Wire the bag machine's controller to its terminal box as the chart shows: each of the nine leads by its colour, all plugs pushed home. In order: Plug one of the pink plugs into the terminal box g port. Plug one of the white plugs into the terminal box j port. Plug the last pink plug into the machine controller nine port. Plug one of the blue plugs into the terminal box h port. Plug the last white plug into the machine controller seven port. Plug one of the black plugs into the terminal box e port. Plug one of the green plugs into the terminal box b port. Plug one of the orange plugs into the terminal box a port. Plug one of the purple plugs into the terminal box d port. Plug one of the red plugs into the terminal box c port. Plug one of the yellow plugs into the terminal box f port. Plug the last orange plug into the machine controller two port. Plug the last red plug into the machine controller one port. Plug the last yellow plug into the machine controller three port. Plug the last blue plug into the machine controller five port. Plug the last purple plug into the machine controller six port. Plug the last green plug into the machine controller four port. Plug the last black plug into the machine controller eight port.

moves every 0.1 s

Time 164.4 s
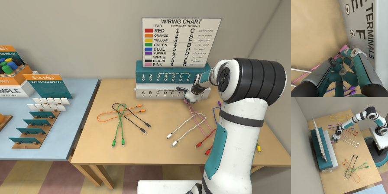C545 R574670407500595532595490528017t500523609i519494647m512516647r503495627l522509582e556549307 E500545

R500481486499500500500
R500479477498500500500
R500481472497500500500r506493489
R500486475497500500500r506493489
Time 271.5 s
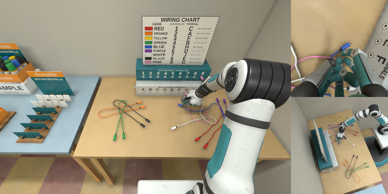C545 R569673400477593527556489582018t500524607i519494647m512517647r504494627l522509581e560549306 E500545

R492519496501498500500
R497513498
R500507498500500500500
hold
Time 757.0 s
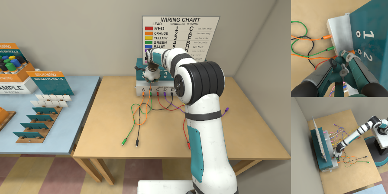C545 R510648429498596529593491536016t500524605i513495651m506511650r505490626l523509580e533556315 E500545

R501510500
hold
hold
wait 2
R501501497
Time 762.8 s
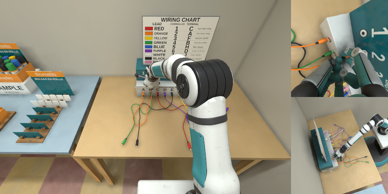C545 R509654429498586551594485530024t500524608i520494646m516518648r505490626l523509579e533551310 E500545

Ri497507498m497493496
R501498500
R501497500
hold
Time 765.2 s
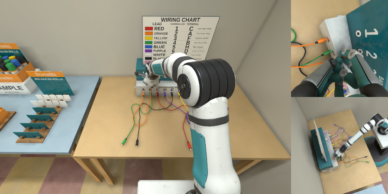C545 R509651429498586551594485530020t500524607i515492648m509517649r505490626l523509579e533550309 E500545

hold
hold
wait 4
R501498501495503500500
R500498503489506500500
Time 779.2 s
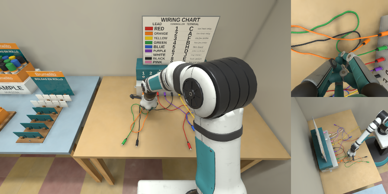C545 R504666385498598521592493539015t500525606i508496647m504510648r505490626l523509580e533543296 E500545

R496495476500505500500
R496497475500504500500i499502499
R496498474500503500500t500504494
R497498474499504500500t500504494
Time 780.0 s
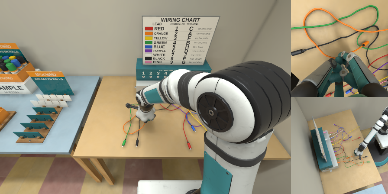C545 R500666364500598521595494529015t500524605i509496647m505510648r505490626l523509580e534537282 E500545

R500509483500500500500
R500506490t500504494
Rt500504494
hold
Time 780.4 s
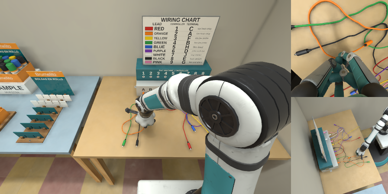C545 R500669360500598521595493529015t500524606i509496647m505510648r505490626l523509580e534537281 E500545

Rt500503493
hold
hold
R501503496
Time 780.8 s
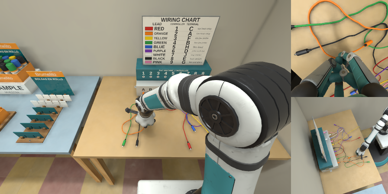C545 R500669360500598521595494529015t500524606i509496647m505510648r505490626l523509579e534537281 E500545

R501506493t500504494
R501508493t500504494
R501508495
R501509497t500503493
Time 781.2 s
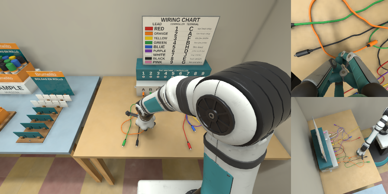C545 R500673357500598521595493529015t500524605i509496647m505510648r505490626l523509580e533537282 E500545

R501509497
R501505498
hold
Rt500504494
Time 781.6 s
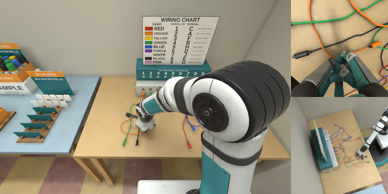C545 R500675357500598521595494529015t500524606i509496647m505510648r505490626l523509579e532538284 E500545

Rt500504494
hold
Rt500503493
R500499500
R500499502
R501499504
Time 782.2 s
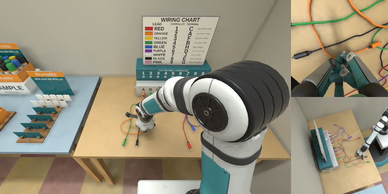C545 R500675358500598521595494529015t500524606i509496647m505510648r505490626l523509579e532538284 E500545

Rt500504494
R501500501t500504494
hold
R501499499t500503493
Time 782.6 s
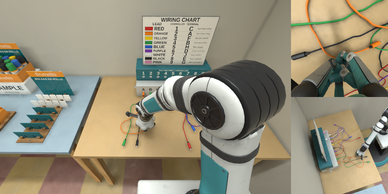C545 R500675359500598521595494529015t500524605i509496647m505510648r505490626l523509580e532538285 E500545

hold
hold
Rt500504494
R501500499t500504494
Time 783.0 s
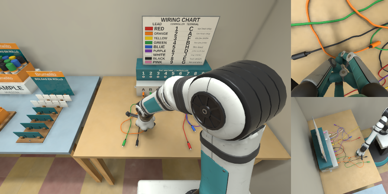C545 R500675359500598521595494529015t500524606i509496647m505510648r505490626l523509579e532538285 E500545

R501503499t500504494
R501505498
Rt500503493
R501500499
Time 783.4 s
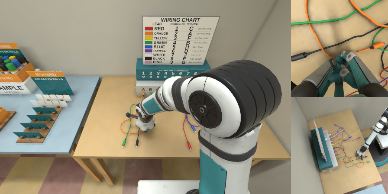C545 R500676358500598521595494529015t500524605i509496647m505510648r505490626l523509580e531539286 E500545

hold
hold
Rt500504494i507499501m505504500
Rt500504494m506504501
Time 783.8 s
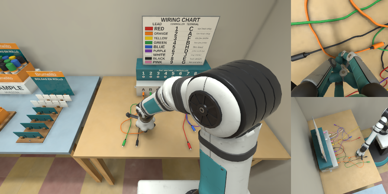C545 R500677358500598521595494529016t500524606i511495647m506511648r505490626l523509580e531539286 E500545

Rm506504501
Rt500503493i507499500m505505500
Ri506498500m504505500r507493488
Ri506498500m504505500
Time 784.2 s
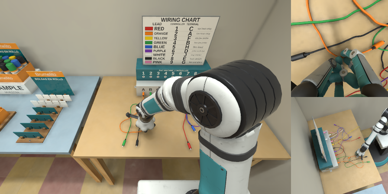C545 R500677358500598521595494529021t500524605i518494648m512517648r505490626l523509579e532539286 E500545

Ri506498500m504505500
Rt500504494i504499499m502503499
Rt500504494m501501498
hold
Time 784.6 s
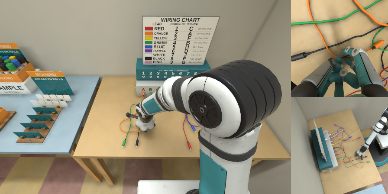C545 R500677358500598521595494529024t500524607i523493647m514520647r505490626l523509579e532539286 E500545

hold
R501490500
R501481502
R505483511501499500500
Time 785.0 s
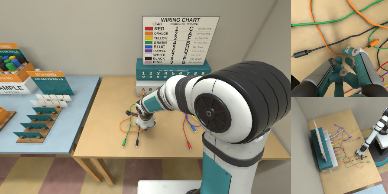C545 R500672360500598521595494529024t500524606i523493647m514519646r505490626l523509579e533538283 E500545

R509490521503498500500
R512496527503498500500
R512498529503498500500
R512499530503498500500
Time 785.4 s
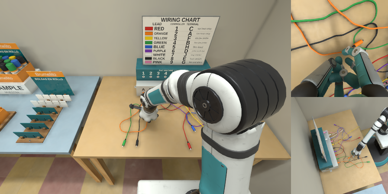C545 R505670372499597525594492532024t500524607i523493647m514519646r505490626l523509579e534539287 E500545

R511499529504497500500
R510500525
R509499519503498500500
R506499511
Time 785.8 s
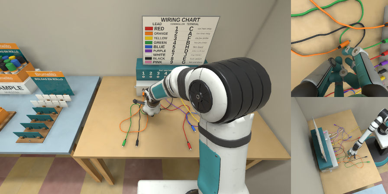C545 R509670382498596529593491535024t500524607i523493647m515519646r505490626l523509579e534541293 E500545

hold
hold
hold
R493505498504498501500
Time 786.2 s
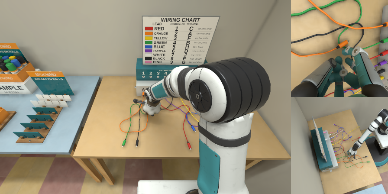C545 R508671383498595530593491536024t500524607i523493647m515519646r505490626l523509579e534541293 E500545

R487511496508496501500
R489515496507496501500
R495516498
R499511500
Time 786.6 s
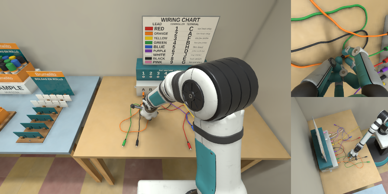C545 R504677382496593537591489539024t500524608i523493647m515519646r505490626l523509579e532543295 E500545

R501504501
R501500501
R501499501
R501499501
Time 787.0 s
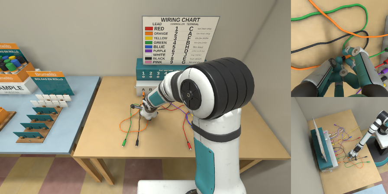C545 R504678383496593537592489539024t500524606i523492647m515520646r505490626l523509579e531543296 E500545

hold
hold
hold
R501499497i501500500
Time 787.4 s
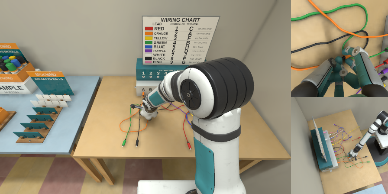C545 R504678383496593537592489539024t500524608i523492647m515520646r505490626l523509579e531543297 E500545

R501500495
hold
Ri499500500
R500499499i498500499
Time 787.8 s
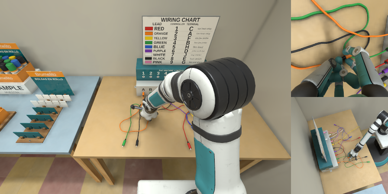C545 R504678382496593537592489539024t500524606i525493647m515520646r505490626l523509579e531543296 E500545

hold
hold
Ri499500500
Ri498501500m498498500
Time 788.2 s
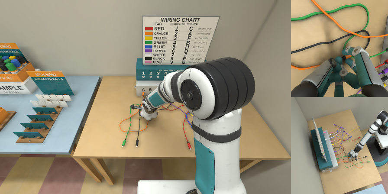C545 R504678382496593537592489539024t500524607i523492646m515520646r505490626l523509579e531543296 E500545

Ri494502500m496495500
Ri494502500
Ri494502500m496494500
Ri494503500m497494500
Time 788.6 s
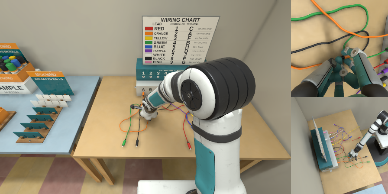C545 R504678382496593537592489539021t500524606i521493648m511517648r505490626l523509579e531543296 E500545

Ri493503499m498492499
Ri492504498m498490497
Ri489506495m500490495
Ri489507494m504492496
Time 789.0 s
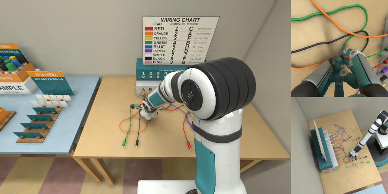C545 R504678382495593538592489539019t500524607i519492649m508515647r505490626l523509579e531543296 E500545

hold
hold
hold
Ri506498500m504505499
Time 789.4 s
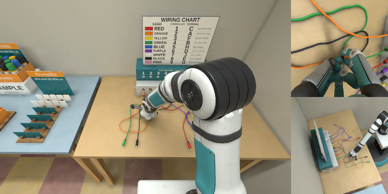C545 R504678382495593538592489539020t500524607i519493649m510516647r505490626l523509579e531543296 E500545

hold
Ri506498500m503506499
Ri507497500m503506499
Ri505498501m504506501
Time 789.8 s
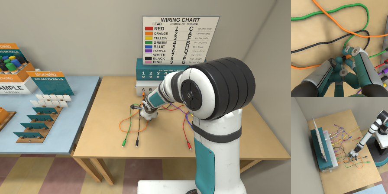C545 R504678382496593537592489539025t500524606i525491648m513522645r505490626l523509579e531543296 E500545

Ri503499500m503503501
Rm502500501
Ri501500499m501499501
hold
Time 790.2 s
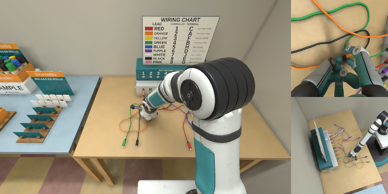C545 R504678382496593537592489539027t500524608i527491647m516524647r505490625l523509579e531543296 E500545

hold
R501499497r507494488
R501499494m500499500
R501499494
R502500496i500501500
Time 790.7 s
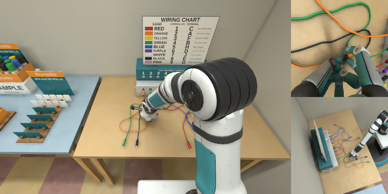C545 R504678380496593537591489539027t500524606i527491647m516523647r505490626l523509579e531543295 E500545

R502501497r507493488
R501500498
hold
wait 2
Ri494502501m496495500
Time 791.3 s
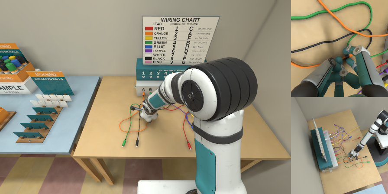C545 R504678380496593537592489539027t500524608i527491647m516523647r505490625l523509579e531543295 E500545

hold
Ri493502500m496494500
Ri493502499m496495499
Ri491502498m498496500
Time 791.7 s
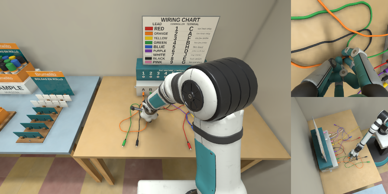C545 R504678380496593537592489539022t500524606i521493648m512517647r505490626l523509579e531543295 E500545

Ri490503497
Ri489503496
Ri490502495
Ri494501496
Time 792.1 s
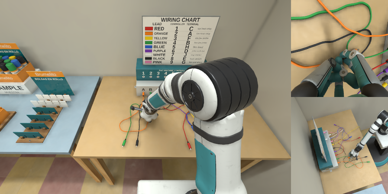C545 R504678380496593537592489539020t500524608i513496645m511515647r505490626l523509579e531542295 E500545

Ri500499498m499499499
Ri507498502m499498498
Rt500503493i508498503m498498498
Rt500503493i506499503r507493488
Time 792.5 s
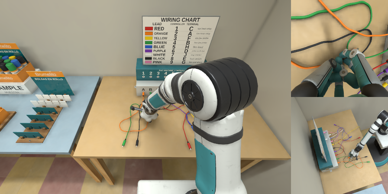C545 R504678380496593537592489539019t500524606i515494645m511514646r505490626l523509579e531543295 E500545

Ri503500502m498499500
Rt500504494i503501502m499500501
Rt500504494i503501503m500501501
Ri503501503m502502502
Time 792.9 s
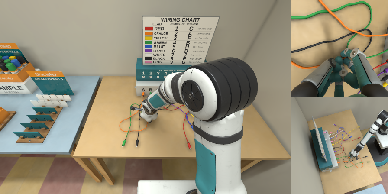C545 R504678380496593537592489539019t500524607i518495647m509513646r505490626l523509579e531542295 E500545

Ri502500502m503504502
Rt500504493i501499501m502502501
Rt500503493i501498499
R501500501500498500500m499499499
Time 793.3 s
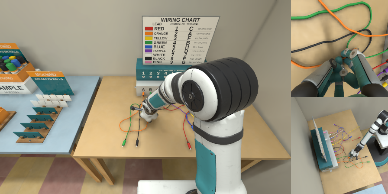C545 R504678380496593537591489539021t500524605i518495648m512516647r505490626l523509580e531542295 E500545

R501500503500495500500t500503493i502497499
R501499503501496500500i501498499m499498499
R501499501501498500500i499500500
Rm500499500
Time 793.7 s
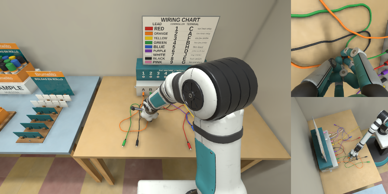C545 R504678381494592538589488543019t500524605i519493646m510514646r505490626l523509580e532543296 E500545

Rt500504494i499502500
Rt500504494m500501500
Rt500504494i499502500
Ri499501500
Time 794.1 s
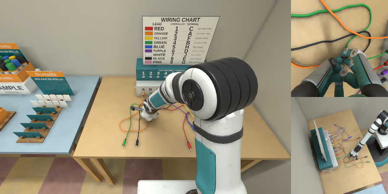C545 R504678381494592538589488543020t500524607i518494647m510515646r505490626l523509579e532543296 E500545

Ri499500500
hold
hold
Ri496501500m498496500
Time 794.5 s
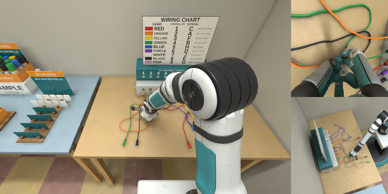C545 R504678381494592538589488543020t500524606i518494647m510515646r505490626l523509580e532543296 E500545

Rt500503493i494502500m496494500
Ri493501500
Ri494502500m497494499
Rt500504494i494502499m497494499
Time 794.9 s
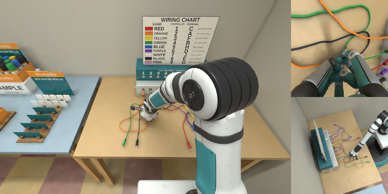C545 R504678381494592538589488543017t500524606i515495648m508512647r505490626l523509579e532543295 E500545

Ri494503499m498493499
Ri494503499m499492499
Ri494504499m500492499
Rt500503493i493506497m501490498
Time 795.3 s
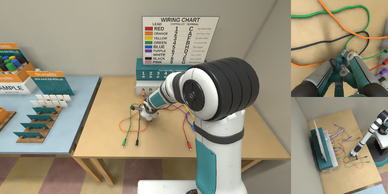C545 R504677381493592538589488543016t500525606i513494650m506511649r505490626l523509580e532542295 E500545

Rt500503493m500487496
Rm499484492
Rm500484492
R501503498t500504494m501485493
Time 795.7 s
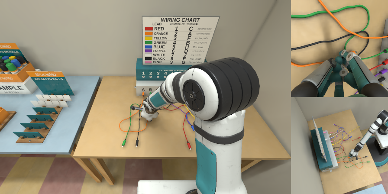C545 R504677381494592538589488543014t500524606i513494650m505508648r505490626l523509579e532542295 E500545

R501502498m502486493
R501500498
R501495498t500503493
R501490499499500500500
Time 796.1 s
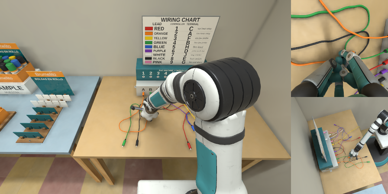C545 R504677381494592538589488543013t500524606i512492650m505506647r505490626l523509580e532542294 E500545

R501484501i494508497m502488494
R501483502i494507497
R501487501t500504494m502489495
R501491500i493507497m502491496
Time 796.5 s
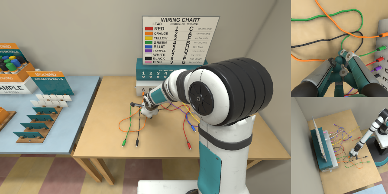C545 R504671382494593537589489543012t500524606i512491650m504505645r505490626l523509579e534540291 E500545

R501495500m503493498
hold
hold
hold
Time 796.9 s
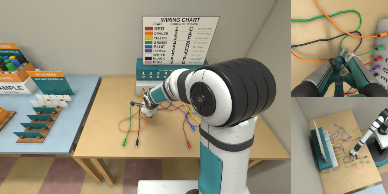C545 R504670382494593537589489543012t500524607i512491651m504505646r505490626l523509579e534540291 E500545

hold
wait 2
R502491504
R503482510
R503476514501499500500
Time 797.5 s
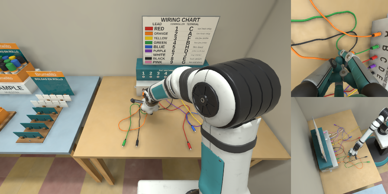C545 R505665385493593537589489544012t500525606i512491651m504505646r505490626l523509580e535540290 E500545

R503474516
R503475518501499500500
R504476520501499500500
R505479522501499500500
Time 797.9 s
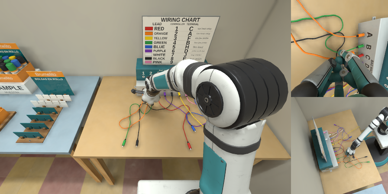C545 R506654394493592539589488545012t500524606i512491651m504505646r505490626l523509580e536539289 E500545

R505481524501498500500
R505484526502498500500
R505485527
R505487527502499501500
